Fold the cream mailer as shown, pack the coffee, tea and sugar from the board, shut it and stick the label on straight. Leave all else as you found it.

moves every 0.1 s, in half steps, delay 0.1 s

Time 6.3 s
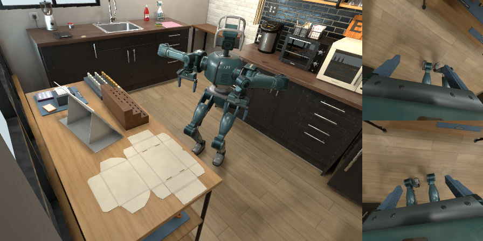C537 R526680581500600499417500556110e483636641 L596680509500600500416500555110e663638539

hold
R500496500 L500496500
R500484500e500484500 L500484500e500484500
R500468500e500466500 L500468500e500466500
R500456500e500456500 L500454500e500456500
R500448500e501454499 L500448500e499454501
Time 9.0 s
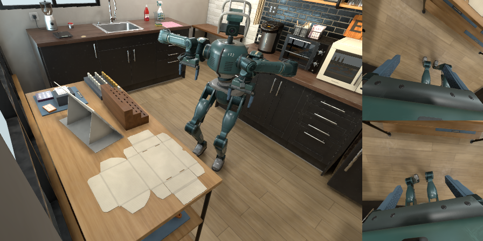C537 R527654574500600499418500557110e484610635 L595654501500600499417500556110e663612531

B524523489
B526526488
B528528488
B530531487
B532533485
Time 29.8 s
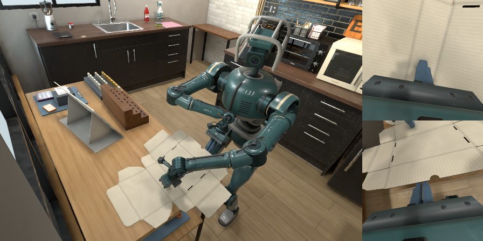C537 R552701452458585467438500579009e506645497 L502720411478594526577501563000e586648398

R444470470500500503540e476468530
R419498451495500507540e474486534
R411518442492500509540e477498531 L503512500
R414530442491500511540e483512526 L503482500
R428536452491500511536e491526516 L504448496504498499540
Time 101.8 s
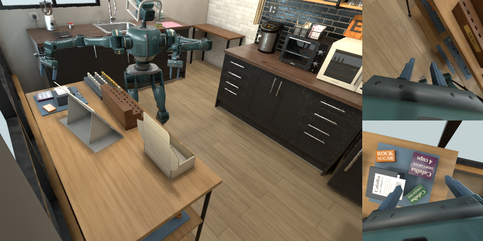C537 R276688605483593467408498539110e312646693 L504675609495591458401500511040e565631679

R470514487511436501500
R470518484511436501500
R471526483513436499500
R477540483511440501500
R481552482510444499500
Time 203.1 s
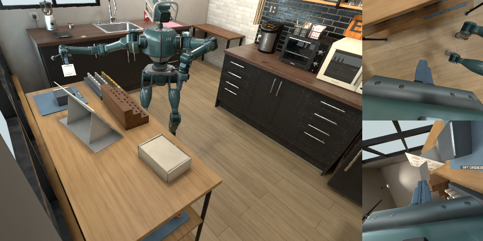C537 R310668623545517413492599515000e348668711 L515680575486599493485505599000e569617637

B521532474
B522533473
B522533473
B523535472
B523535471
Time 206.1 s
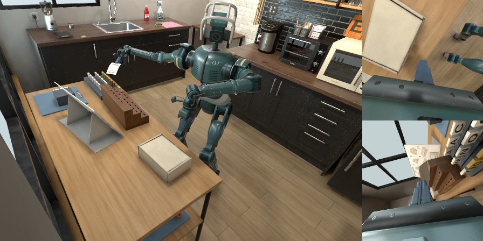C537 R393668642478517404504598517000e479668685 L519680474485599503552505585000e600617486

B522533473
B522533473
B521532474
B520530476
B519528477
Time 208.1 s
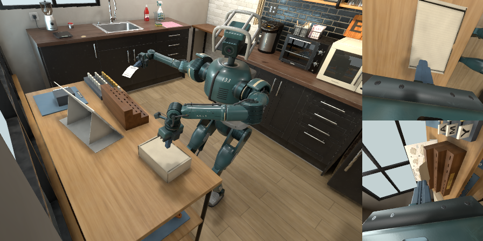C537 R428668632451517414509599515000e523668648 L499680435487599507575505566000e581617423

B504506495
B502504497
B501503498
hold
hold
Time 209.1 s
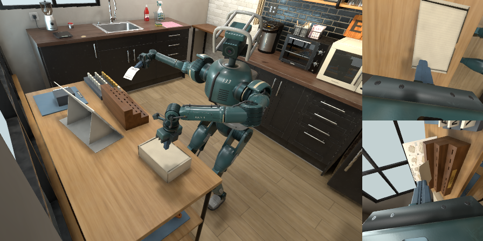C537 R431666622450522416511598519000e530668647 L498679433487599508576505565000e579617420

R518478391513502494500
R516476392513500494500
R516478392512500492500e488472508
R516478392512500492500
R516478392512500492500
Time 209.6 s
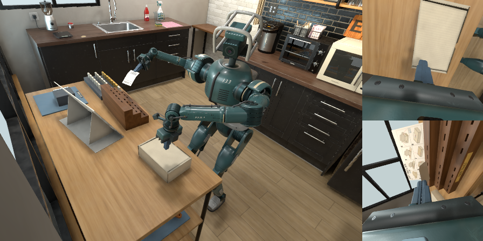C537 R436660591452536420519593531000e533662650 L498679433487599508576505565000e579617420

R517478389512500492500
R517478389512500492500e441454496
R516478392512500492500e431460489
R516478392512500492500
R516482392512500492500
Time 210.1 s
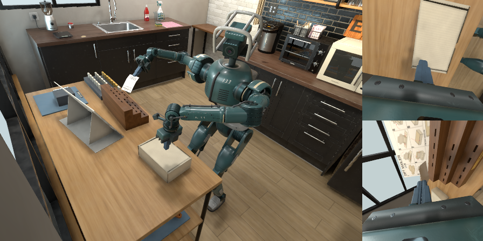C537 R440653561454549426526587542000e519650650 L498679433487599508576505565000e579617420

R519492392512502492500
R522498389509504492500
R524506391506504495500
R526516394506504495500
R529526397506506495500
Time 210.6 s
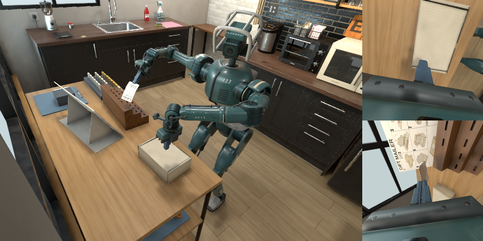C537 R446651531457559432532580550000e495637637 L498680433487599508576505565000e579617420

R532534397504508496500
R531542403503510497500e433478407
R533548404501510499500e441478403
R537548406499508501500
R542548409494508502500
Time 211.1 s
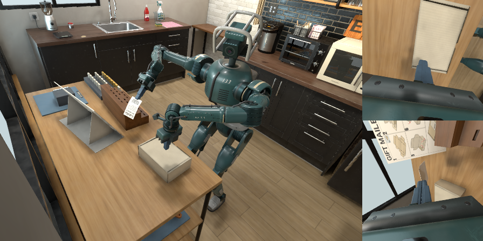C537 R454662503453564439538577551000e475630612 L498680433487599508576505565000e579617420

R548548415488510508500e464536393
R556546418484508515500e474576392 Le500500500
R565544426478508520500e489618397
R569542433473508524500e511650407
R576538441467508529500e539670417
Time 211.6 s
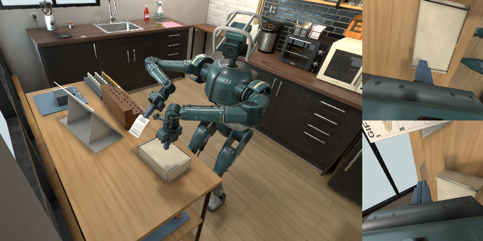C537 R468675480443551436533586539000e466645583 L498680433487599508576505565000e579617420

R578536449464508535500e564662430
R581536455462508536500e581646444
R579538457465506533500e596634458
R572546460476506524500e600612468
R557548468485506516500e592584480
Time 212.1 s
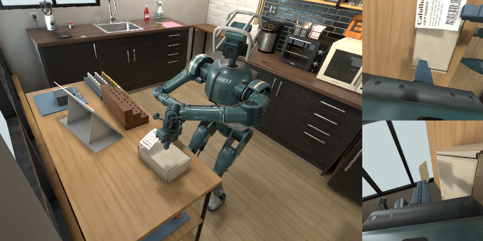C537 R490685465429510430507599507000e485687564 L498680433487599508576505565000e579617420

R534530481e557548492
R512512495
hold
hold
R507500502 L479518524496498493500
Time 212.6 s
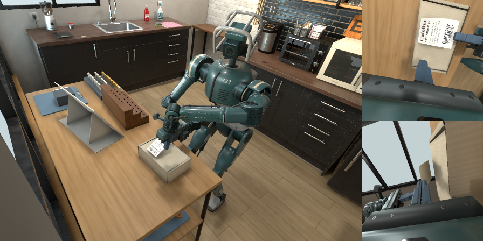C537 R499692461427500432501600500000e498699561 L498680433487599508576505565000e579617420

R514500504e517512504 L458536546492496488500
R512510505e524520509 L447546558491496484500
R511518506e523518511 L452544551491494487500
R510524505503500497500e522516513 L464548540494496490500
R505526503506500495500e522516513 L477550526495498494500
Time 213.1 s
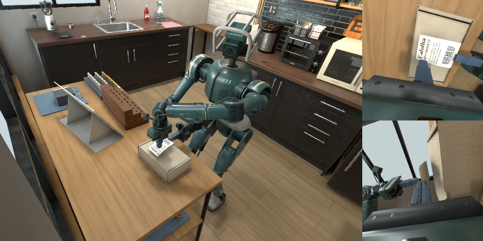C537 R501694462427501431501600500000e502702563 L488688444497600502574501568000e563621430

R505526503512500489500e526518512 L489550512
R504520504515500484500e529518509 L497544503500500500500
R504510502511500488500e521512506 L500534500
L500524500
R500500500 L500522500
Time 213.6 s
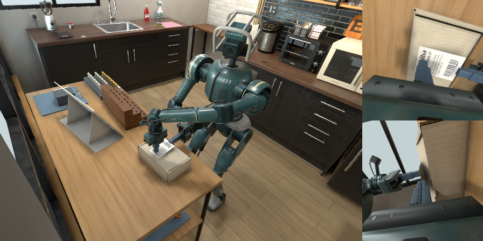C537 R503700463428514432510599510000e508706566 L485700447500600500573500568000e556627435

R500500500500500500510 L500520500
R500498500500500500509 L500512500
R501498501e512508505
R501498501e519512510
R501496504e519512510
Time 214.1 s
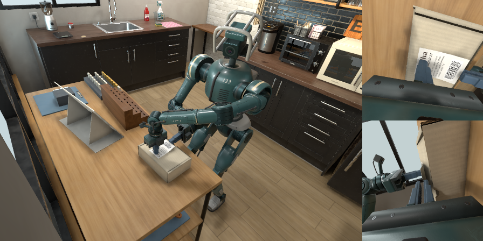C537 R503699463428514432510599510008e509707566 L485703447500600500573500568000e556629435

R512496513e527514516
R518498527e535518528 L500508500
R494490545501500499500 L503494503
R460482560504500496500 L509478510
R442480567e458480570 L524474524
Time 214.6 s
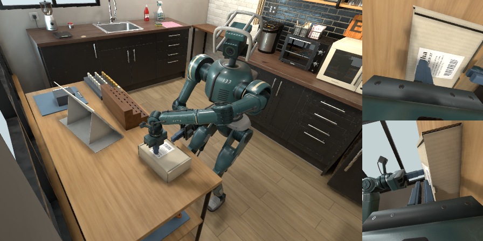C537 R504698469428515432511599510008e515710573 L485703447500600500573500568000e556629434

R438482566e453472574 L539484535e521468484
R434486564e468474579 L532504527
R432488565500502500532e488476583 L515518514
R435490563e506480583 L503526503
R437488561500500500500e519480582 L501524501
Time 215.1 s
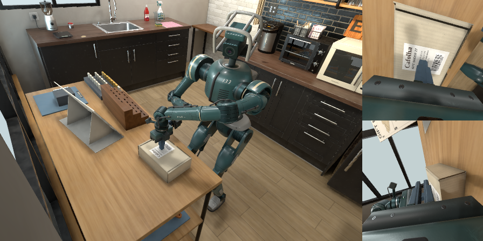C537 R487693487428517433513598512009e506704594 L492701454500600500573500568000e560624432

R434488564e523480581 L501516501
R440490559e523480568 L501506501
R462494536e516488539 L503492503
L509476508
L526472523
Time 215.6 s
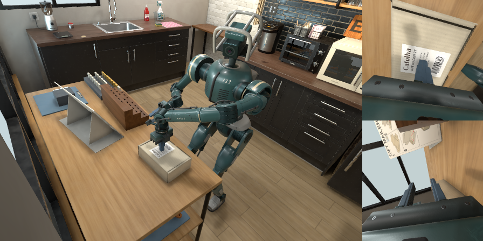C537 R472691502429518432513598512040e511698613 L492703454500600500573500568000e560625432

L539484535
L531504529
L515518514
L504526504
L500524500
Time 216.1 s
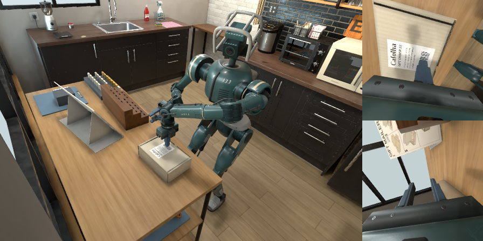C537 R472691502428517433513598512040e511698613 L499701460500600500573500568000e563622430

L500516500e496502504
L500504500
L500488497
L506468492500500500540
R500500500 L522454470503500503500
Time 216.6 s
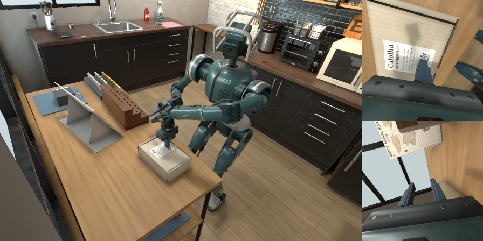C537 R472691502428518433513598512040e511699613 L499703460500600500573500568000e562622430

L540452449507500507500
L549454435509500508500e584478450
L551456434508500506500e586482456
L551454431508500506500e587490460
L551456434509500508500e590496466
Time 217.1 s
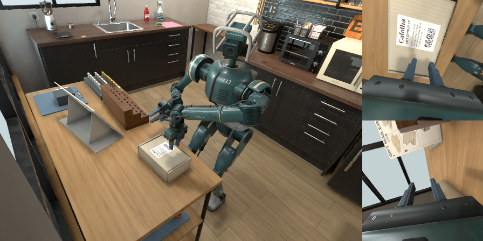C537 R472691502428517432513598512040e511699613 L509690446494600505573501568035e581617419

L552456432509500508500e588498473
L548458436508500506500
L528474462
hold
L500500500
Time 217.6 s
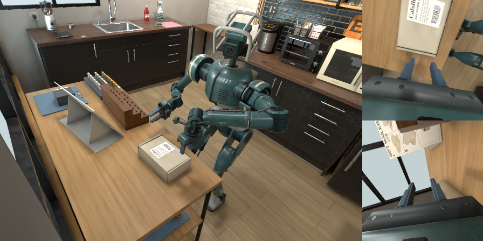C537 R472691502428517432513598512040e511698613 L522680430488598513573500568040e602616413

L500502500
hold
hold
hold
L499502499
hold
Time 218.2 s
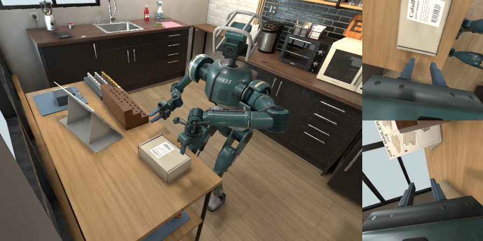C537 R472691502428517433513598512040e511698613 L522680430488599512573500568040e602616413

hold
hold
hold
hold
hold
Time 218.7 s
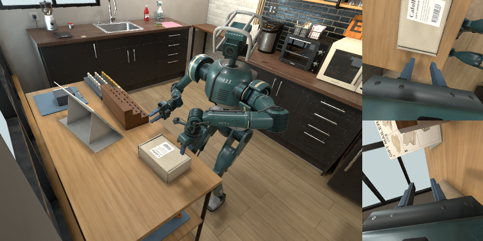C537 R472691502428517433513598512040e511698613 L522680430488599512573500568040e601616413

hold
hold
hold
hold
hold
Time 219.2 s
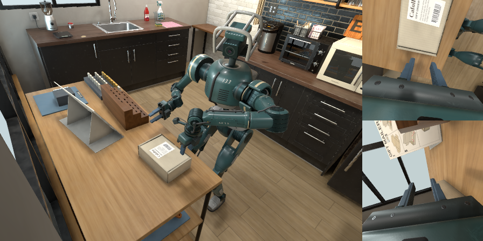C537 R472691502428517433513598512040e511698613 L521680430488599512573500568040e601616413

done
